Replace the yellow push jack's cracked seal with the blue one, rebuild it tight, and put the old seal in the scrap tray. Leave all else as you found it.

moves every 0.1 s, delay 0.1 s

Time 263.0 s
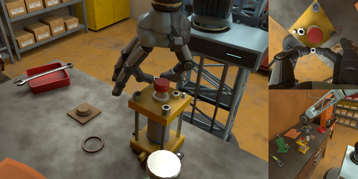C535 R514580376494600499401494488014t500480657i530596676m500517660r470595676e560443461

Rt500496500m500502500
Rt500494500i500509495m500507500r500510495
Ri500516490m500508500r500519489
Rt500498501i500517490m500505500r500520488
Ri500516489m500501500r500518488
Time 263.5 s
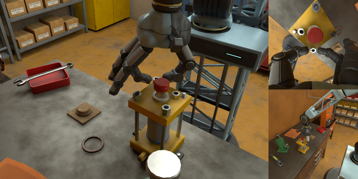C535 R514580376494600499401494488026t500474657i530607670m500524660r470607670e560443461

Ri500513490r500513491
Ri500509492r500508494
Ri500506495r500504496
R500499500
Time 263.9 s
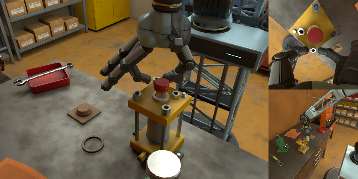C535 R514580376494600499401494488026t500474658i530622659m500524660r470624658e560443461

R500493500500498500500r500501499
R500486500500495500500r500503497
R502480498500488500500r500503497
R504478496500480500500r500505496
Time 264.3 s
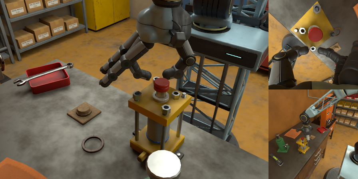C535 R514576376494600499402494483026t500474658i530624657m500524660r470621660e560442462

R506480493500471500500
R508483491500464500500r500505496
R509487489500461500500r500504497
R510492488500460500500r500502498
